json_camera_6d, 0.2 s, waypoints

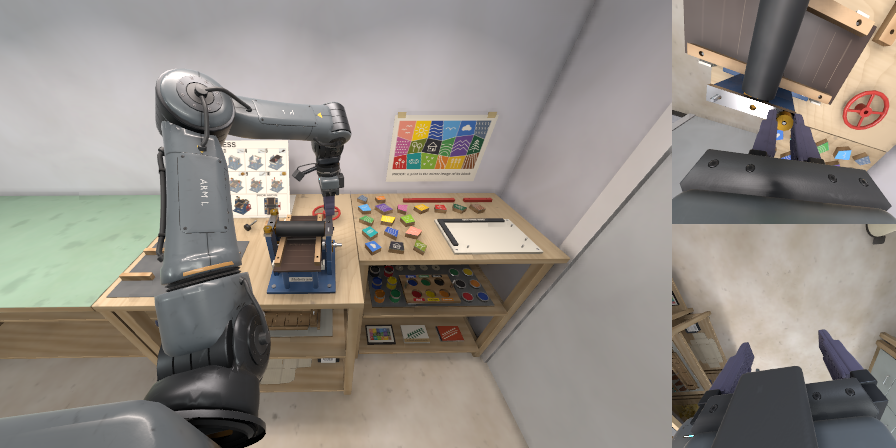R 298 503 -105, 0 80 59, 12 59 -80, 94. L -22 -48 736, 1 80 59, -18 -58 79, 22. Base. Head 83 36. Camera 602, 0 -80 -59
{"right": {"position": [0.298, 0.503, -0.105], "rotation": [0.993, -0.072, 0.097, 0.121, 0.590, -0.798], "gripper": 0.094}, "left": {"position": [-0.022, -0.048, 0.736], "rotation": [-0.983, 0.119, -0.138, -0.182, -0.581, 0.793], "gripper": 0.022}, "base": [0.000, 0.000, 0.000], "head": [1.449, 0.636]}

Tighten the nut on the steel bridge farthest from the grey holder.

{"right": {"position": [0.298, 0.503, -0.105], "rotation": [0.993, -0.072, 0.097, 0.121, 0.590, -0.798], "gripper": 0.094}, "left": {"position": [-0.024, -0.047, 0.736], "rotation": [-0.957, -0.161, 0.240, 0.288, -0.572, 0.768], "gripper": 0.013}, "base": [0.000, 0.000, 0.000], "head": [1.448, 0.637]}
